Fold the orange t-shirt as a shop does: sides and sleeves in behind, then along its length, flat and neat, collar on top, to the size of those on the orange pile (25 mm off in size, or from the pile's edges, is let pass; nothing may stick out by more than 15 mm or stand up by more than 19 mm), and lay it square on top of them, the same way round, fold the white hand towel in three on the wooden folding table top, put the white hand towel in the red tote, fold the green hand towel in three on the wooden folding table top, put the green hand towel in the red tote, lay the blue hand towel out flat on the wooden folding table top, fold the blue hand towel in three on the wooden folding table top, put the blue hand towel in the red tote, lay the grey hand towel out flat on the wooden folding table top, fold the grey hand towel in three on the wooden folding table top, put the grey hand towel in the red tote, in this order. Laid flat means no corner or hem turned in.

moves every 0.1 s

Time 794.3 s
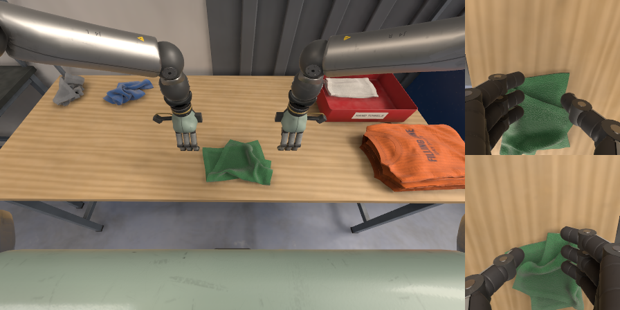C558 R548637352500600500498500400043t500469645i523529647m500529646r477529647e598529310 L463637353501600500502500600042t500531645i523471647m500471646r477471647e411526314 E500557

R510491517500500500500 L484491518e496505500
R509492516 L485492516
R508493514 L488493514
R507494510 L490494511500500501500
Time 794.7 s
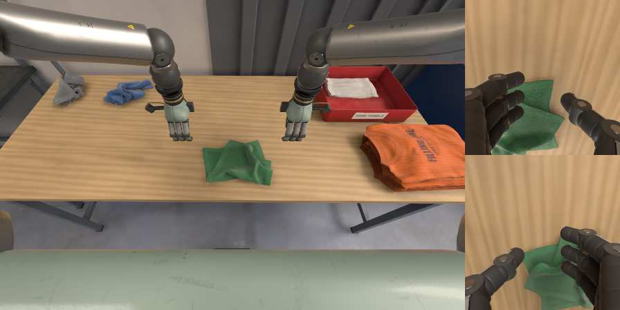C558 R553633360500600500498500400043t500469645i523529647m500529646r477529647e597528310 L456633362501600500501500600042t500531645i523471647m500471646r477471647e409527313 E500557

R504495505 L494496505
R502498501
hold
hold
hold
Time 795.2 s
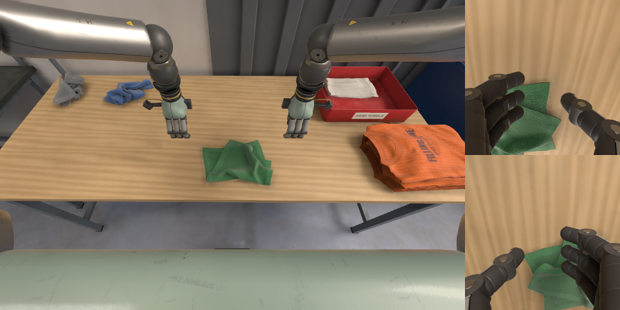C558 R554632362500600500498500400043t500469645i523529647m500529646r477529647e597527310 L454632364500600500501500600042t500531645i523471647m500471646r477471647e409527313 E500557

hold
hold
R500499498
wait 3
R493506500500498500500 L506505498500499500500
